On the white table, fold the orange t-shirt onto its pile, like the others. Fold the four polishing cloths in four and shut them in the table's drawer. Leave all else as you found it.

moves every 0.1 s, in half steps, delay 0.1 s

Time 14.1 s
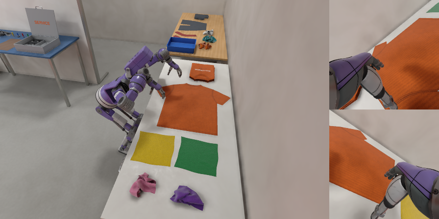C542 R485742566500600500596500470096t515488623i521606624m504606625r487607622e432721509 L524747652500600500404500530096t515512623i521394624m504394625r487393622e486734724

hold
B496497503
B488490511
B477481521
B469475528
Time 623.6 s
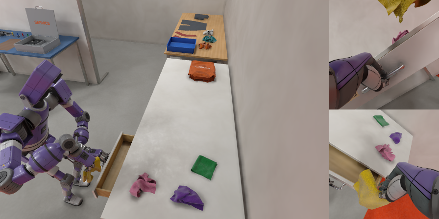C542 R391750402474596506594526477000t514536625i521549625m508552626r487547622e322713358 L390815454563577488425564514000t516457623i522447626m502452625r488447622e329784538

L456492503501500502500
L461492504501500502500
L467492502
L473492501
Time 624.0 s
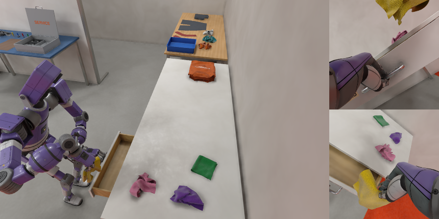C542 R391749402474596506594526477000t514536625i521549625m508552626r487547622e322713358 L385815455562578488424563515000t516457623i522447626m502452625r488447622e326785539

hold
hold
hold
L482492498501500502500
L478492499
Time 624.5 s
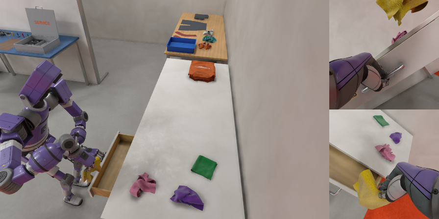C542 R391749402474596506594526477000t514536625i521549625m508552626r487547622e322713358 L384815455562578489424563515000t516457623i522447626m502452625r488447622e326785540

L475492501499500503500
L473492501499500503500
L473492501501500504500
L473492501
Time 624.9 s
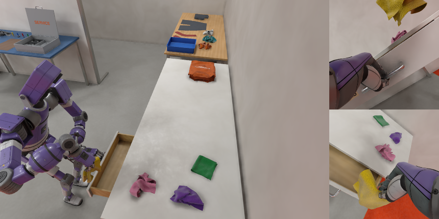C542 R391749402474596506594526477000t514536625i521549625m508552626r487547622e322713358 L382815456560579489422561515000t516457623i522447626m502452625r488447622e325785540

L473492501499500503500
L475492501499500503500
L475492501501500504500
L475492501
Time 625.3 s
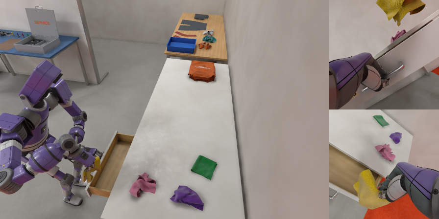C542 R391749402474596506594526477000t514536625i521549625m508552626r487547622e322713358 L380815456558581489421559515000t516457623i522447626m502452625r488447622e323785541

L473492501501500502500
L473492501499500503500
L473492501
L475492501501500502500
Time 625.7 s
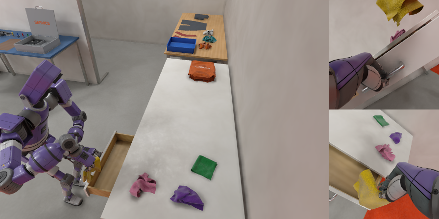C542 R391749402474596506594526477000t514536625i521549625m508552626r487547622e322713358 L377815457557581489420558515000t516457623i522447626m502452625r488447622e322785541

L474492499501500504500
L472492500
L473492501499500503500
L473492501500500504500e495498504
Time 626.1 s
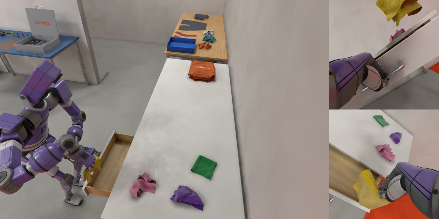C542 R391749402474596506594526477000t514536625i521549625m508552626r487547622e322713358 L375816457555583490419556515000t516457623i522447626m502452625r488447622e320785542

L475492501
L474492499501502502500
L472492500501502502500
L472492500501500504500
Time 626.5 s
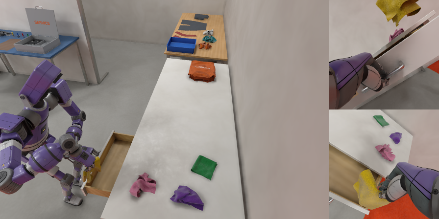C542 R391750402474596506594526477000t514536625i521549625m508552626r487547622e322713358 L372816457554584490418555516000t516457623i522447626m502452625r488447622e320785542

L475492501
R497498499 L475492501499500503500
L474492499499500503500
L472492500501500504500
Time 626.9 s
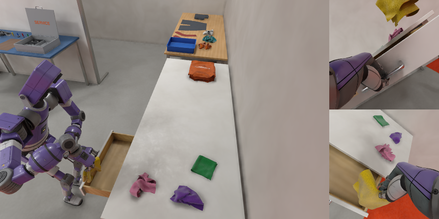C542 R391749402474596506594526477000t514536625i521549625m508552626r487547622e322713358 L370816458552585490417553516000t516457623i522447626m502452625r488447622e319785543

L472492500
L472492500501502502500
L475492501499502503500
L474492499500500504500
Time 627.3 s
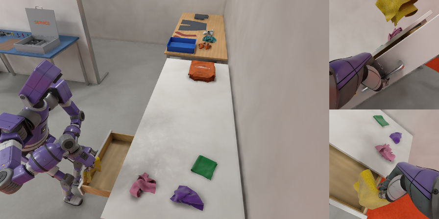C542 R391749402474596506594526477000t514536625i521549625m508552626r487547622e322713358 L367816458550586490416551516000t516457623i522447626m502452625r488447622e317785543

L474492499
L474490499501500504500
L472490500
L474492499
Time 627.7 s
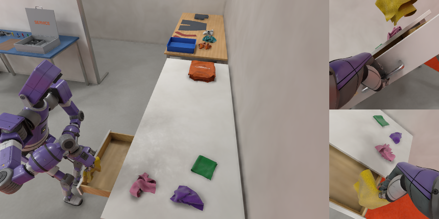C542 R391749402474596506594526477000t514536625i521549625m508552626r487547622e322713358 L365816459548587491414549516000t515457623i522447626m502452625r488447622e316785543

L474492499499502503500
L472490500500502504500
L472490500501500504500
L474490499501500504500
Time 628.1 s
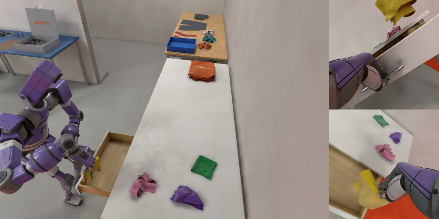C542 R391749402474596506594526477000t514536625i521549625m508552626r487547622e322713358 L362816459546588491413547516000t515457623i522447626m502452625r488447622e315785544

L474490499
L474492499e496500501
L472492500501500504500
L472490500
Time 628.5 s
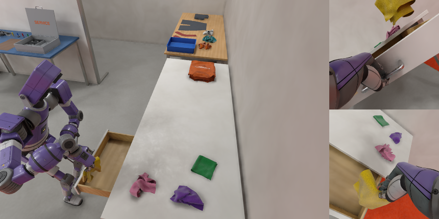C542 R391749402474596506594526477000t514536625i521549625m508552626r487547622e322713358 L360816460545589492413546516000t515457623i522447626m502452625r488447622e314785544

L474490499500502504500
L474490499
L474490499499500503500
L472490500501500504500
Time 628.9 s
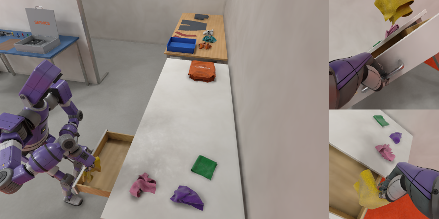C542 R391749402474596506594526477000t514536625i521549625m508552626r487547622e322713358 L358816460543590492412544517000t515457623i522447626m502452625r488447622e313785545

L474490499
L476490498
hold
hold
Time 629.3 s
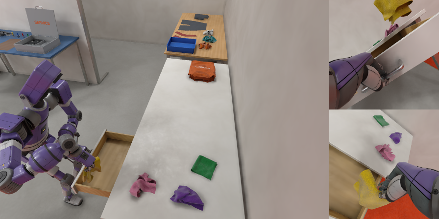C542 R391749402474596506594526477000t514536625i521549625m508552626r487547622e322713358 L356816461542591492411542517000t515457623i522447626m502452625r488447622e312785545

hold
L498498501500500500500
hold
L496496500t504470484i497524489m502507496
L496496500
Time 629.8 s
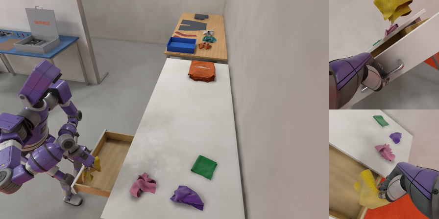C542 R390749402475597506594526477000t514536625i521549625m508552626r487547622e322713358 L356816461542591492411542517000t515456622i522447626m503454624r488449621e312785545

L500500500
hold
hold
Li497526487m502507496r500501500
L500500500
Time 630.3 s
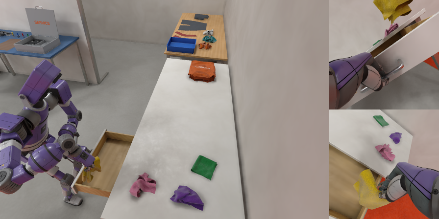C542 R390749402475597506594526477000t514536625i521549625m508552626r487547622e322713358 L356816461542591492411542517000t515456622i521447626m503455623r488450620e312785545

Lt504471484i497525487
Lt504472484i497523488
Lt504472483m502505497
Lt503477487i498518492m501504498
L491492499498500494500t500493496i500506498m500502499
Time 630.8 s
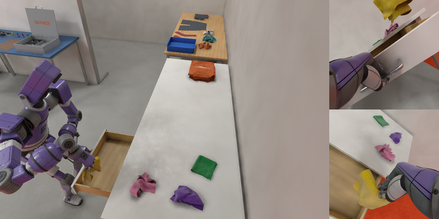C542 R390749402475597506594526477000t514536625i521549625m508552626r487547622e322713358 L356817461542591492411542517000t515455622i521448626m505456623r488450620e312785545

L485486499498500488500t499503500i502498501m499500500r500499500
L483486500497502486500t499504500i502498501m499499500r500499500
L485488499496502484500t499504500i501498500m500499499r500499499
L489494500496500484500t499503500i500500499m500500498r500500499
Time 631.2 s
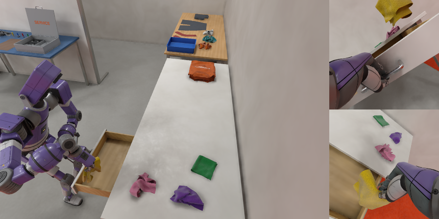C542 R391749402474596506594526477000t514536625i521549625m508552626r487547622e322713358 L356816460548587491415549516000t515459622i523441628m502451625r487446622e311785545

L489496500497500486500t500505500i500499498m500496499r500496499
L489498500498500490500t501513501i499493497m500488499r500492500
Lt501514502i498488496m501484499r500486500
L496496500t500510502m503485499r501489499
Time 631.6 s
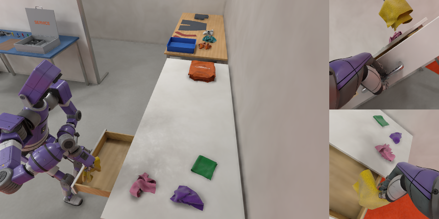C542 R390749402475597506594526477000t514536625i521549625m508552626r487547622e322713358 L355815460556582489419557515012t515468623i522439626m501442625r487438622e310785545

Lt500503501i499496500m503487499r501494499
Li500501501m502497500r501500500
Lt500498500i500504501m500502501r500503500
Lm500505501
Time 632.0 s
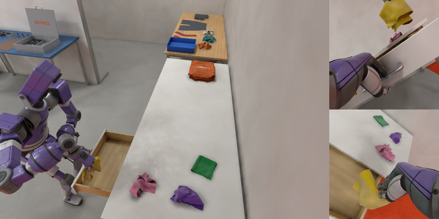C542 R390749402475597506594526477000t514536625i521549625m508552626r487547622e322713358 L355815460556582489419557515028t515474624i521432625m504429624r488431621e310785545

hold
hold
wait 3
R499500503 L496494501
R498502505 L493484505
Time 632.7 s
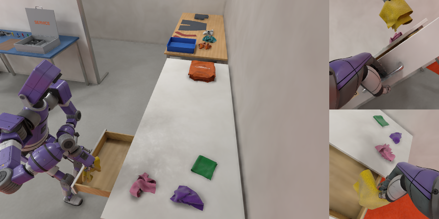C542 R390749402475597506594526477000t514536625i521549625m508552626r487547622e322713358 L355815460556582489419557515024t515472624i521434625m504434625r488433621e310785545

R495504508 L489474506501500497500
R492506512 L488466507500500494500
R487506517 L488456509498500490500e501498508
R484508521499498498500 L493450509497500486500
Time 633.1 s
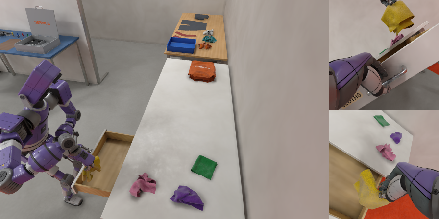C542 R389750404475597506594526477000t514536625i521549625m508552626r487547622e322713358 L352808462558581489421559515024t515472624i521434625m504434625r488433621e309785547

R485510523 L499448509496500484500
R485512523501498502500 L502452510497500486500
R484514521501496502500 L517454511498500490500
R484518521501496502500 L530456512499500492500
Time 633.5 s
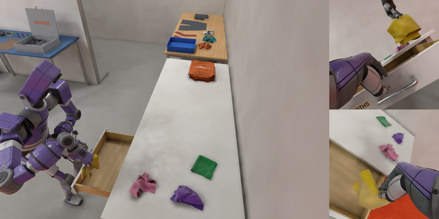C542 R386752409475597505594526479000t514536625i521549625m508552626r487547622e322714358 L353797464566574487427567514024t515472624i521434625m504434625r488433621e309784549

R483520519501496502500 L541462513499500492500e530494512
R485522516501496502500 L543468514e535492513
R487522511501498502500 L546470515
R488520509 L542472516501502502500
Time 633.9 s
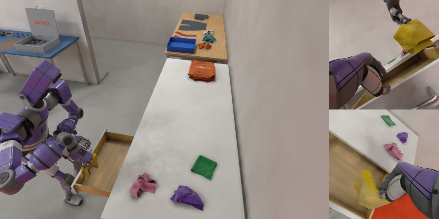C542 R382757413473596505594527481000t514536625i521549625m508552626r487547622e322716358 L361789466569571487430570514024t515472624i521434625m504434625r488433621e316783552

R490518508501500502500 L540474517501502504500
R490520508 L541476519504502505500
R490520508 L544476520504502505500
R489520506 L546476521503502503500
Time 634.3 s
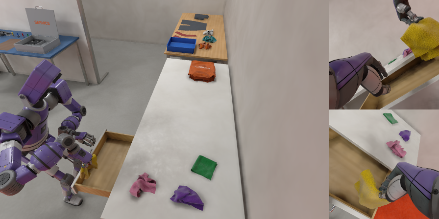C542 R380761414473596505594528481000t514536625i521549625m508552626r487547622e321718358 L370784470566574487428568516024t515472624i521434625m504434625r488433621e321780556

R489520506501500502500 L544478522501502504500e537482520
R489520506 L544478522502502506500e540480522
R491520505 L547478523502502506500e538478522
R491520505 L548480525503502503500e532476524
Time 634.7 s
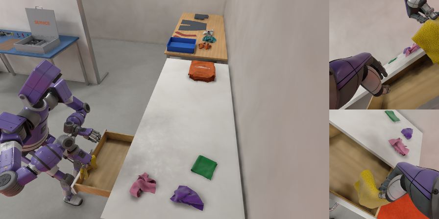C542 R378765416472596506594529482000t514536625i521549625m508552626r487547622e321719358 L380779475563576488426565519024t515472624i521434625m504434625r488433621e329776560

R491522505 L548482525503502503500e531472527
R493520505501500502500 L546482526502502506500e531470525
R494520502 L548484527502502506500e529468528
R494520502 L549486529e527466528
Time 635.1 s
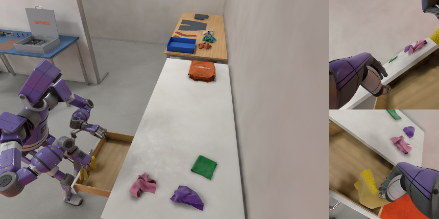C542 R376770417471596506594529482000t514536625i521549625m508552626r487547622e320721358 L390776480561579488424562521024t515472624i521434625m504434625r488433621e336770566

R495520504 L550488531503500503500e524462532
R497520503501500502500 L550490531504502505500e522462530
R498518501 L546494528502502506500e517466528
R498518501 L542496527e513470525
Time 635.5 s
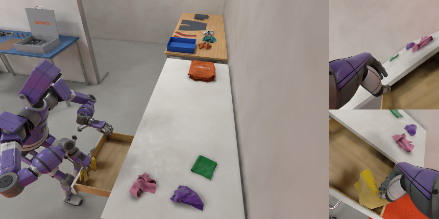C542 R375774417470595506594530482000t514536625i521549625m508552626r487547622e320723358 L401773487558581489423559523024t515472624i521434625m504434625r488433621e341762572

R500512500 L531496521501500502500
R500508500 L522500513
R500504500 L511500507
L503500503
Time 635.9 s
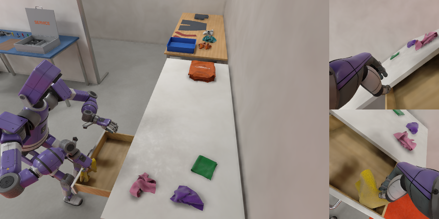C542 R375777417470595506593530482000t514536625i521549625m508552626r487547622e320724358 L407773491557582489422557524024t515472624i521434625m504434625r488433621e342758575

hold
hold
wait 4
R498506501501500502500
R494512502500500504500
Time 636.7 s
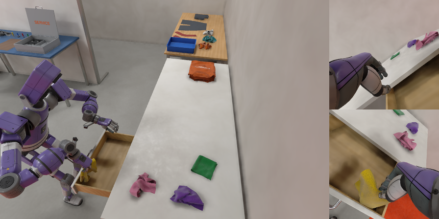C542 R375777417470595506593531482000t514536625i521549625m508552626r487547622e320724358 L407773491557582489422558524024t515472624i521434625m504434625r488433621e342758575

R494520502501500508500
R497528503502498510500
R501534502502498510500
R506536500501500508500
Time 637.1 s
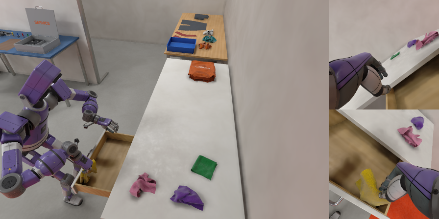C542 R374783418463593507591537483000t514536625i521549625m508552626r487547622e321726360 L407773491557582489422557524024t515472624i521434625m504434625r488433621e342758575

R514536497
R522536496501500504500
R526534495
R528534494501500502500
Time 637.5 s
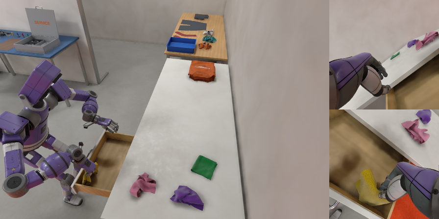C542 R378790417460591507590540483000t514536625i521549625m508552626r487547622e324729362 L407773491557582489422558524024t515472624i521434625m504434625r488433621e342758575

R526532495
R526534495
R526532495500500500500
R526530495
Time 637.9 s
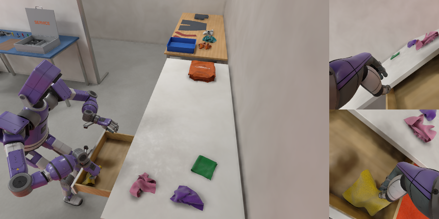C542 R383797416460591507590541483000t514536625i521549625m508552626r487547622e327732364 L407773491557582489422558524024t515472624i521434625m504434625r488433621e342758575

R528530496
R528532494
R528530494e516506513
R528530494499500498500
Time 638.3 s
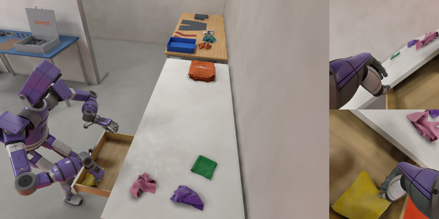C542 R389804415459591508589541483000t514536625i521549625m508552626r487547622e330735367 L407773491557582489422558524024t515472624i521434625m504434625r488433621e342758575

R528530496
R528532494499500498500
R528530494499500496500
R528528494
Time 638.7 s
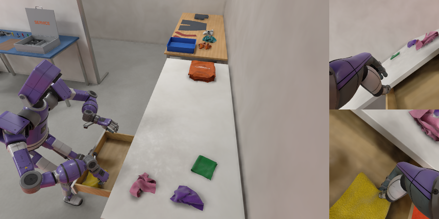C542 R395810414461592507590540483000t514536625i521549625m508552626r487547622e333737371 L407773491557582489422557524024t515472624i521434625m504434625r488433621e342758575

R526526495
R522522496500500496500
R516516498
R512510498
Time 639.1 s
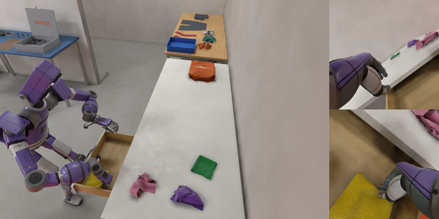C542 R400815413463592507591538483000t514536625i521549625m508552626r487547622e335740373 L407773491557582489422557524024t515472624i521434625m504434625r488433621e342758575

hold
R502502499
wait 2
R502500499499500498500
hold
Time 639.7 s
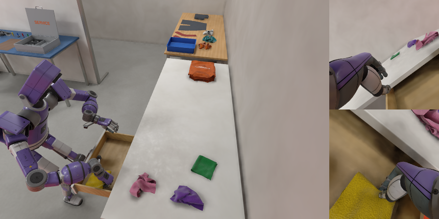C542 R401816413463593507591538483000t514536625i521549625m508552626r487547622e336740374 L407773491557582489422558524024t515472624i521434625m504434625r488433621e342758575

R502502499499500496500
R504502499500500494500
R504500500499500492500
R506500500499500492500
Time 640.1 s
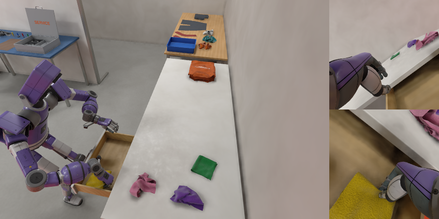C542 R402816412466594507592534483000t514536625i521549625m508552626r487547622e335740373 L407773491557582489422558524024t515472624i521434625m504434625r488433621e342758575

R506500500499500492500
R506500498497500491500
R506500498497502491500
R506502498499502492500
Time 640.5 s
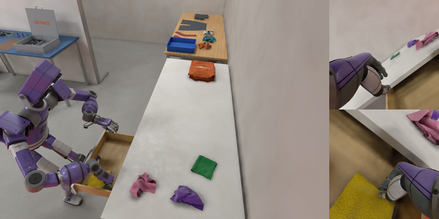C542 R404816412473596505594528482000t514536625i521549625m508552627r487547622e334741373 L407773491557582489422558524024t515472624i521434625m504434625r488433621e342758575

R506502498499500492500
R506502498499500492500
R506500498498500490500
R506500500498500490500
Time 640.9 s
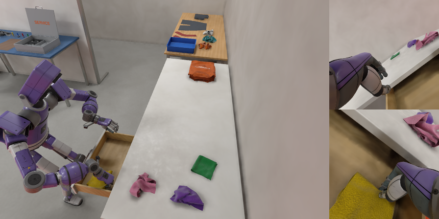C542 R405816412478598504596522481000t514536625i521549625m508552627r487547622e332741372 L407773491557582489422558524024t515472624i521434625m504434625r488433621e342758575

R506500500499500492500
R506502500497500492500
R506502498497500492500
R504502500500500494500
